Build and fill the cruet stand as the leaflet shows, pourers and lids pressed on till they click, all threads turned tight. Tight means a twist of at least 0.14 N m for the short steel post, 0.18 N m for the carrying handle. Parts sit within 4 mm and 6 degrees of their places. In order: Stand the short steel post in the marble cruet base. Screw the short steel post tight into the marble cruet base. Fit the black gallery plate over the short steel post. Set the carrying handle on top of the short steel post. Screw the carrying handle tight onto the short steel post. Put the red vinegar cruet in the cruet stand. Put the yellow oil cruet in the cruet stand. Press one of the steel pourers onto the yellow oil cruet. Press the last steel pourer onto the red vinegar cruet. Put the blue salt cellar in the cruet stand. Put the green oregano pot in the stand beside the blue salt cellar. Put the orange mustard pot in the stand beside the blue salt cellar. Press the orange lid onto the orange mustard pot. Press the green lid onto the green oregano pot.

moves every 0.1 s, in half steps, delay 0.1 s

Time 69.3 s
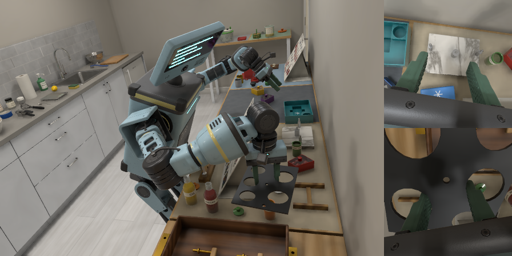C527 R532640425501600500401501513047e460612424 L589635597561576476463500407056e536621679

R487492479500538502500
R491478480500538498500
R489484479498538500500
R489484479498538500500e492486502
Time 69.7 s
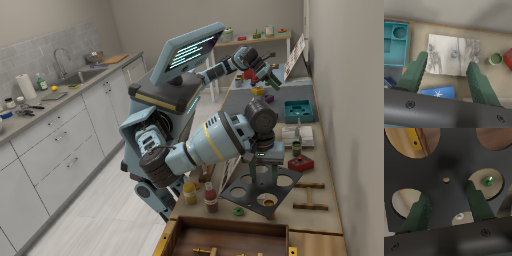C527 R530637420501600500409500541047e458612424 L589636597560576476463500407056e536622679

R489484477500538500500e490480502
R489484475500538500500
R487486475500534500500
R489482475500524500500
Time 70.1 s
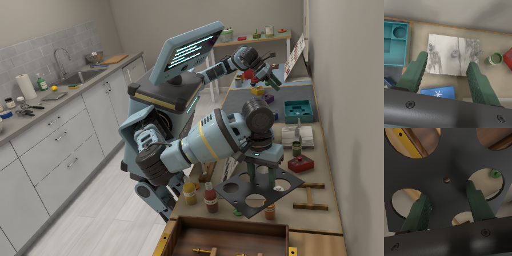C527 R527634415500600500424500565047e457609424 L589636597560576476463500407056e536622679

R489480475500516500500
R493488484
hold
hold
